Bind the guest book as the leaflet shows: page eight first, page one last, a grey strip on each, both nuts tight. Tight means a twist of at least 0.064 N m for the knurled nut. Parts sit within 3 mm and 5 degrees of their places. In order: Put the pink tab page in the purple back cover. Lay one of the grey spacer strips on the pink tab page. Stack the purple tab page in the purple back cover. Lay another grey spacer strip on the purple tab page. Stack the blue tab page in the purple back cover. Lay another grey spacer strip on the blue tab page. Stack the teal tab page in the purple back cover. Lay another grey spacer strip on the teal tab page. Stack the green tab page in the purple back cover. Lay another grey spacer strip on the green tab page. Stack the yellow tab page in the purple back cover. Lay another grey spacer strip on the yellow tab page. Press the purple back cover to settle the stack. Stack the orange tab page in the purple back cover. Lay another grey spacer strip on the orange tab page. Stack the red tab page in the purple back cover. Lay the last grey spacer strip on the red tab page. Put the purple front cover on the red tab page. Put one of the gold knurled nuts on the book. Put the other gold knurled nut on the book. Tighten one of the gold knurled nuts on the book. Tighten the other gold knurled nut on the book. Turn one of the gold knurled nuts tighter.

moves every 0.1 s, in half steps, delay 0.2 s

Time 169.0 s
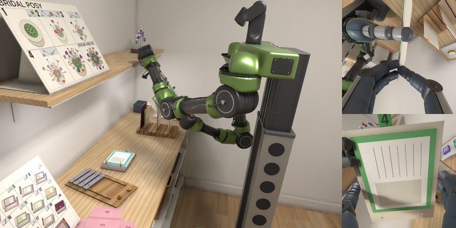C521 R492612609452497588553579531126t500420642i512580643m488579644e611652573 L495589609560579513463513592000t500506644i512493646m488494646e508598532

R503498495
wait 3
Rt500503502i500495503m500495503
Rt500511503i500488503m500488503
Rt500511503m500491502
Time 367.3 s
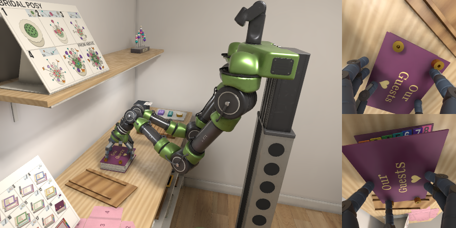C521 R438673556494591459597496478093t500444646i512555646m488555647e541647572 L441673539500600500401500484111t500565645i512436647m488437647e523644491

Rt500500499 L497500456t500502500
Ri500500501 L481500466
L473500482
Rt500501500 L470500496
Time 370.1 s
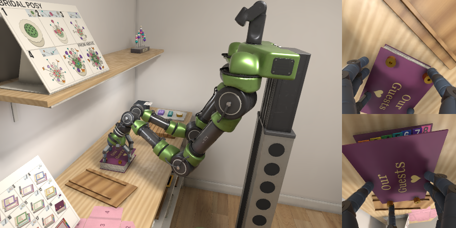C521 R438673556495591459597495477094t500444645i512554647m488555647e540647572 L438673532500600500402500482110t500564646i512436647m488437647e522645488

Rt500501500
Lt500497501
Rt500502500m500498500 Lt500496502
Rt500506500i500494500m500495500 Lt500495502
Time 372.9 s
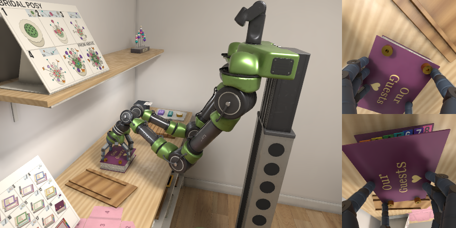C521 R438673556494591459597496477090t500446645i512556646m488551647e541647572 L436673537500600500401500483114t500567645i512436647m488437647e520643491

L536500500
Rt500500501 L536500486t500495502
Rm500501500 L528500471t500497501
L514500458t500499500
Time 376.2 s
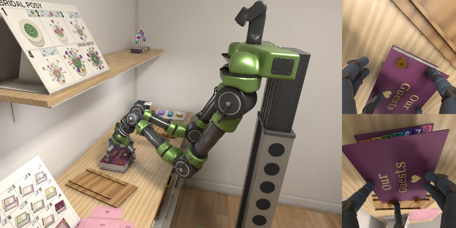C521 R438673556494591459597496477092t500445646i512555646m488553647e541647572 L443673532500600500401500483110t500564646i512436647m488437647e526647487

L476500513
L480500517t500502499
L484498523
L493498528t500501500
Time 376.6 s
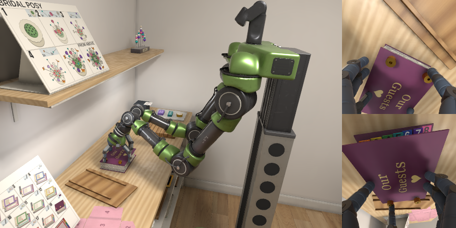C521 R438673556494591460597496477092t500445646i512555646m488553647e541647572 L438673532500600500402500482110t500564646i512436647m488437647e523645488

L501498530
L511500528
L520500523t500497501
L527500518t500495501
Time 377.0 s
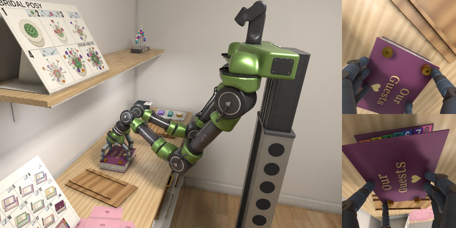C521 R438673556494591459597496477092t500445646i512555646m488553647e541647572 L436673536500600500401500483115t500569645i512436647m488437647e521643490

L533500510t500495501
L536500500t500494501
L536500486t500495501
L527500473
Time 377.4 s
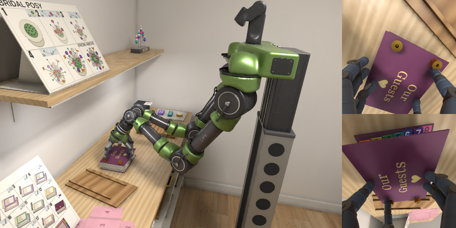C521 R438673556494591459597496477092t500445646i512555646m488553647e541647572 L440673539500600500401500484112t500566645i512436647m488437647e522644491

L513500460t500501500
L496500458
L481500466t500502500
L471498481
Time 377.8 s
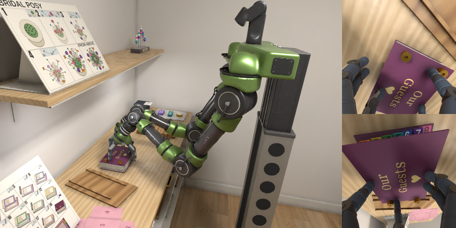C521 R438673556494591459597496477092t500445646i512555646m488553647e541647572 L445673535500600500401500483110t500563646i512436647m488437647e526646489

L470498496
L472498506
L477500511
L480500517t500502499
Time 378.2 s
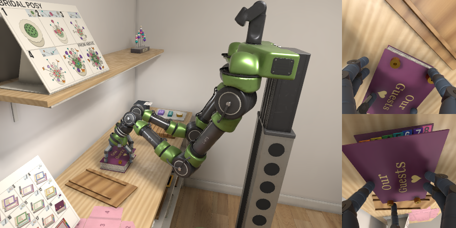C521 R438673556494591459597496477092t500445646i512555646m488553647e541647572 L440673532500600500401500483110t500564646i512436647m488437647e524646487

L484498523
L491498522
L496498516
hold
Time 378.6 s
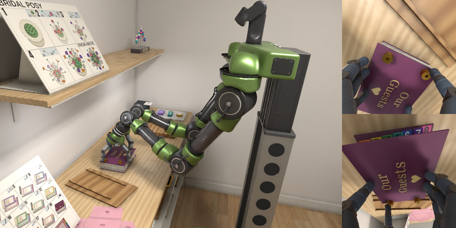C521 R438673556494591460597496477092t500445646i512555646m488553647e541647572 L437673534500600500402500482113t500567645i512436647m488437647e521644489

Lt500497501
hold
Lt500496501
hold
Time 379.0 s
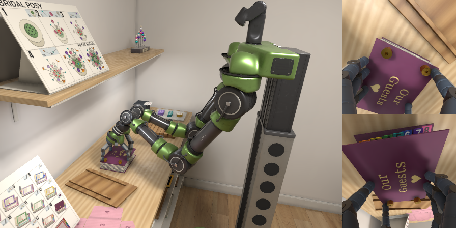C521 R438673556494591459597496477092t500445646i512555646m488553647e541647572 L436673535500600500401500483114t500567645i512436647m488437647e521643490

L504500504t500495502
L506500514
L510500521t500495502
L519500521t500494501
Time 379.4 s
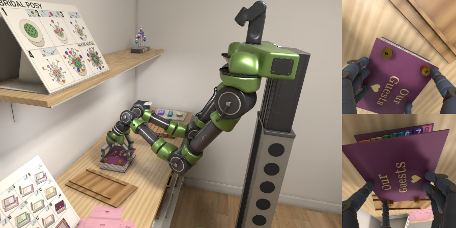C521 R438673556494591459597496477092t500445646i512555646m488553647e541647572 L436673535500600500401500483113t500567645i512436647m488437647e521643490

L528500516t500493501
L535500511
L537500498
L536500486
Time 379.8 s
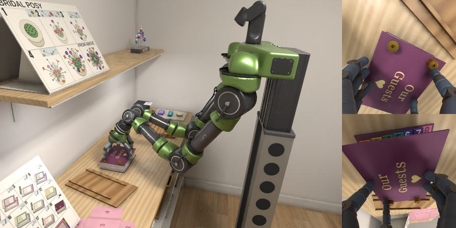C521 R438673556494591459597496477092t500445646i512555646m488553647e541647572 L439673539500600500401500484111t500565645i512436647m488437647e521643492

L527500473t500502500
L513500460t500504500
L496500458
L481500466
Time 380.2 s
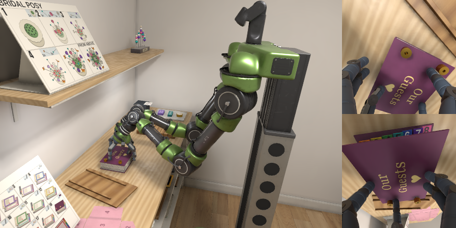C521 R438673556494591459597496477092t500445646i512555646m488553647e541647572 L444673537500600500401500483108t500562646i512436647m488437647e525646490

L471498481
L469498496
L472498506
L476500513t500500499
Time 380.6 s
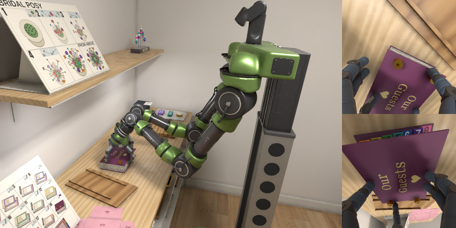C521 R438673556494591459597496477092t500445646i512555646m488553647e541647572 L441673531500600500401500483111t500565646i512436647m488437647e525646487

L480500517t500501499
L486498524t500502499
L488498523
L488496519t500499500
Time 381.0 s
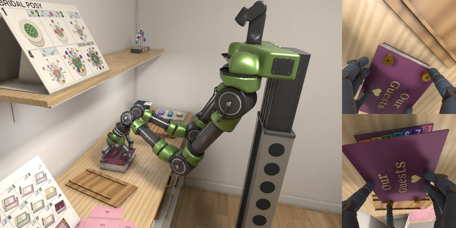C521 R438673556494591460597496477092t500445646i512555646m488553647e541647572 L437673533500600500402500482112t500566645i512436647m488437647e522644489

L498486508
L517470497t500497500
L546466487t500499501
L575476479
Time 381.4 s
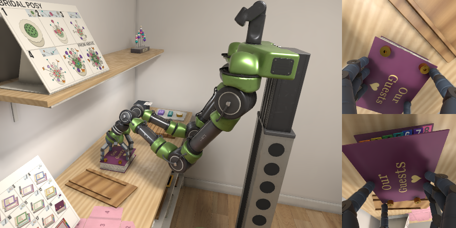C521 R438673556494591459597496477092t500445646i512555646m488553647e541647572 L436672536500600500401500483112t500566645i512436647m488437647e520643491

L588490475
L588498477
L565500481
L538500490
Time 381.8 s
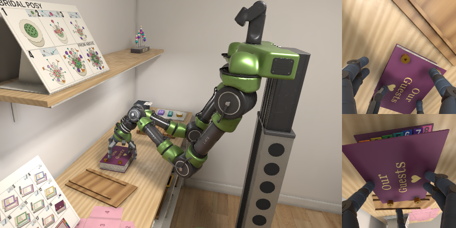C521 R438673556494591459597496477092t500445646i512555646m488553647e541647572 L447668532500600500401500483111t500565646i512436647m488437647e526646488

hold
hold
hold
hold
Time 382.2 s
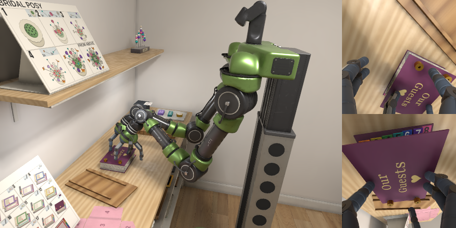C521 R438673556494591459597496477092t500445646i512555646m488553647e541647572 L454668531500600500401500483111t500565646i512436647m488437647e532649485

hold
hold
L500500500
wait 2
L500510500
L502520501
L502528501
L502526501
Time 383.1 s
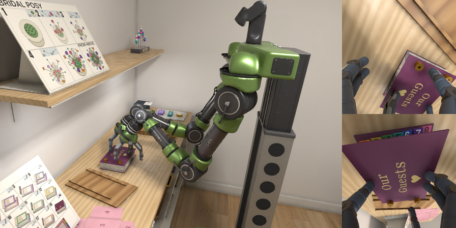C521 R438673556494591459597496477092t500445646i512555646m488553647e541647572 L454668531500600500401500483111t500565646i512436647m488437647e532649485

L506518501
L514510503
L516502512
L517500520
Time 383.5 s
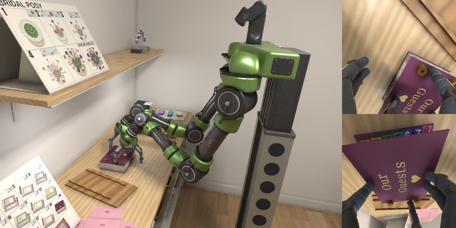C521 R438673556494591459597496477092t500445646i512555646m488553647e541647572 L454673531500600500401500483111t500565646i512436647m488437647e533650484

L520498523t500499500
L523500521
L529500514t500497500
L535500506t500496501
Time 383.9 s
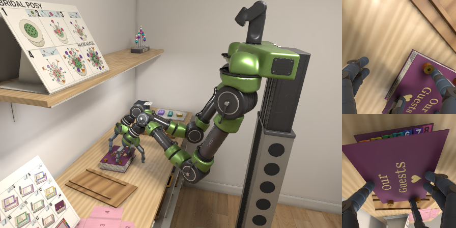C521 R438673556494591459597496477092t500445646i512555646m488553647e541647572 L457673533500600500401500483114t500568645i512436647m488437647e534650484

L537500494t500495501
L533500478
L520498465t500499500
L506500456t500501500
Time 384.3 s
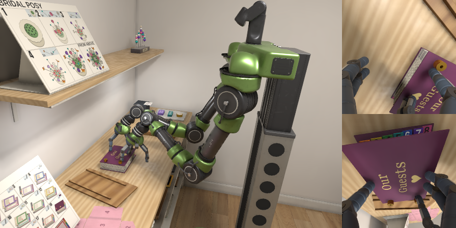C521 R438673556494591459597496478092t500445646i512555646m488553647e541647572 L462673535500600500401500484111t500565646i512436647m488437647e537651484

L487498462
L475500474
L469498491t500501500
L470500501
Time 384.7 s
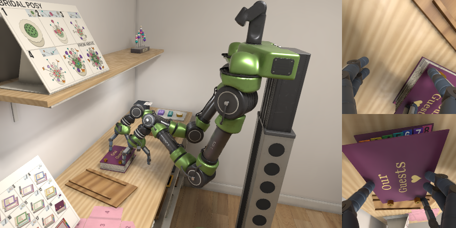C521 R438673556494591459597496477092t500445646i512555646m488553647e541647572 L463673529500600500401500483110t500564646i512436647m488437647e540653480

L475500510
L477498515t500502499
L482498522t500503499
L488498525
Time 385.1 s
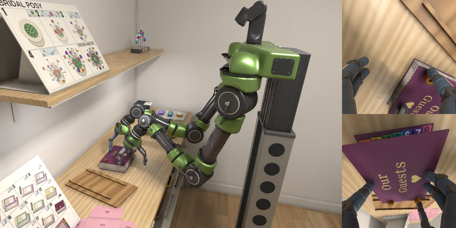C521 R438673556494591459597496477092t500445646i512555646m488553647e541647572 L459673528500600500402500483110t500563646i512436647m488437647e537652481

L497500528
L505500527t500498500
L514500525
L522500520t500497501
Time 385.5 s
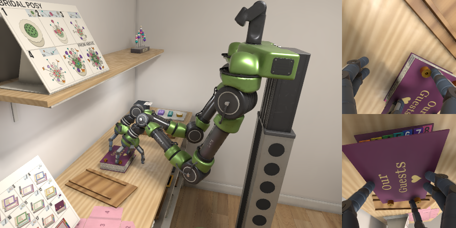C521 R438673556494591459597496477092t500445646i512555646m488553647e541647572 L456673531500600500401500483114t500568645i512436647m488437647e534650483

L530500512t500496501
L533500505t500496501
L535500493t500496501
L532498480
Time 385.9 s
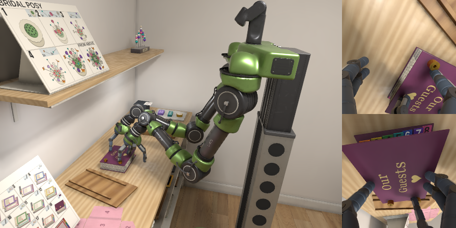C521 R438673556494591459597496477092t500445646i512555646m488553647e541647572 L459673535500600500401500484113t500567645i512436647m488437647e535650484

L520498465t500500501
L506500456t500501500
L488500461
L477500475
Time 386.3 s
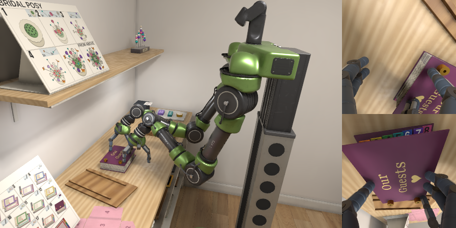C521 R438673556494591459597496477092t500445646i512555646m488553647e541647572 L464673533500600500401500484110t500563646i512436647m488437647e539652482

L470498492
L470498501
L473500509t500502500
L477498515
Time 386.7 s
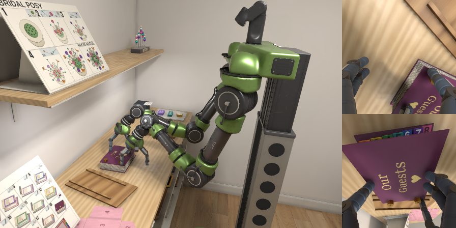C521 R438673556494591459597496477092t500445646i512555646m488553647e541647572 L461673528500600500401500483110t500564646i512436647m488437647e539652480

L480498522t500503499
L488498525
L497500528
L504500529
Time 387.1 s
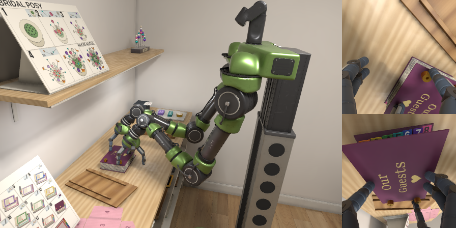C521 R438673556494591460597496477092t500445646i512555646m488553647e541647572 L457673529500600500402500482113t500566645i512436647m488437647e536651482

L514500525
L522500520t500497501
L530500512t500496501
L533500505
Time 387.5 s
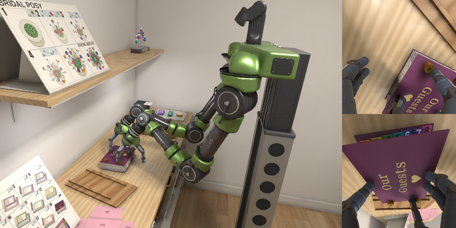C521 R438673556494591459597496477092t500445646i512555646m488553647e541647572 L457673534500600500401500483114t500568645i512436647m488437647e534650484

L535500493t500496501
L532498480t500497501
L520498465t500500501
L506500456t500501500
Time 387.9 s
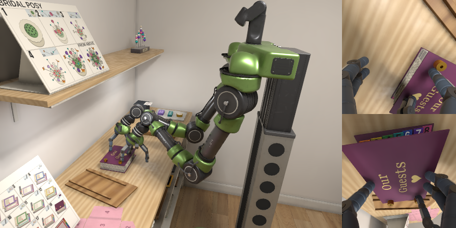C521 R438673556494591459597496477092t500445646i512555646m488553647e541647572 L462673535500600500401500484111t500564645i512436647m488437647e537651484

L488500461
L477500475
L470498492
L470498501
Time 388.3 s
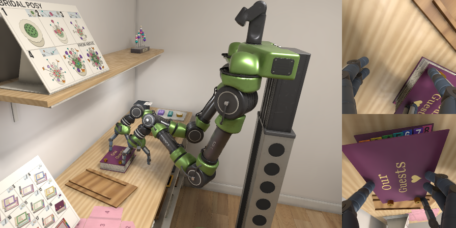C521 R438673556494591459597496477092t500445646i512555646m488553647e541647572 L463673529500600500401500483111t500564646i512436647m488437647e540653480

L473500509
L477498515t500503499
L480498522
L488498525t500502499
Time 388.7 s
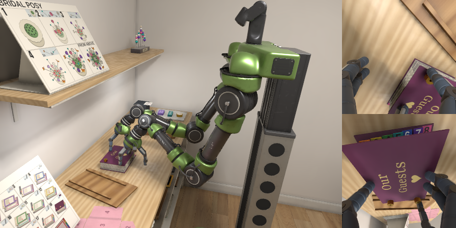C521 R438673556494591459597496477092t500445646i512555646m488553647e541647572 L459673528500600500402500483109t500562646i512436647m488437647e537652481

L495500520
L499500511
Lt500498501
Lt500497501
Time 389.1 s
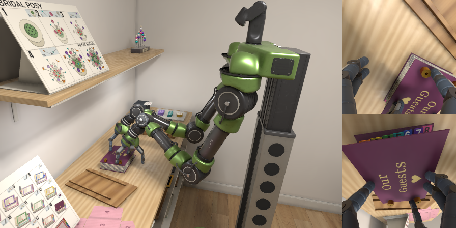C521 R438673556494591459597496477092t500445646i512555646m488553647e541647572 L456673531500600500401500483114t500568644i512436647m488437647e535650483

hold
L502500501t500497501
L504500509t500496501
L509500518
L516498521t500496501
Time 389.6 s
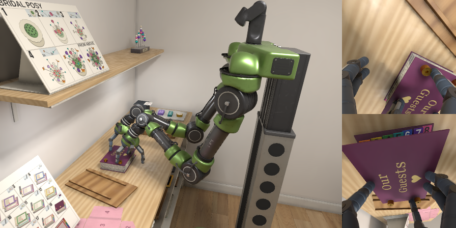C521 R438673556494591459597496478092t500445646i512555646m488553647e541647572 L456673531500600500401500483113t500567645i512436647m488437647e534650483

L524498519
L531500513t500495502
L535500506
L537500494t500495502
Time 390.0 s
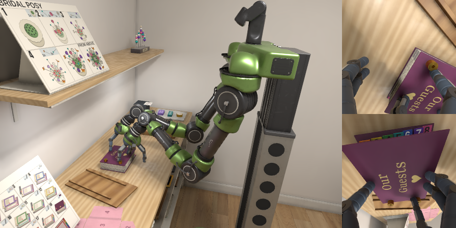C521 R438673556494591459597496478092t500445646i512556646m488553647e541647572 L458673535500600500401500484113t500567645i512436647m488437647e535650484

L532498480t500499500
L520500465t500502499
L506500456
L487500462t500502499
